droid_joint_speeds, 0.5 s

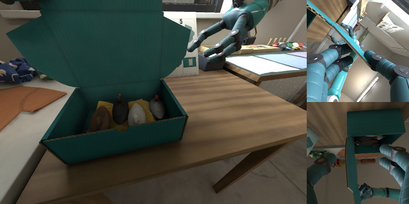R joints 56 79 -41 101 129 -63 -160, 462 -207 171, -1 77 -64, -100 -1 1, 70, tips 0 -44 145, 12 42 147, -12 43 147. L joints 72 89 -62 123 -3 20 -60, 461 100 299, 28 -94 -20, 57 -1 82, 16, tips 0 18 146, 12 -16 147, -12 -15 147. Torso joints 445. Base. Head -12 38. Camera 189 -18 237, 77 -16 -61, -21 -98 0

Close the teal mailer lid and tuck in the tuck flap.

[0.00, 0.00, 0.00, 0.00, 0.00, 0.00, 0.00, 0.44, 0.000, 0.000, 0.000, 0.000, 0.000, 0.000, 0.000, 0.000, 0.000, -0.70, -0.14, 0.59, 0.12, 0.15, -0.14, -0.98, 0.97, 0.000, -0.005, -0.001, 0.000, 0.000, 0.000, 0.000, 0.000, 0.000, 0.000, 0.000, 0.000, 0.000, 0.00, 0.00]
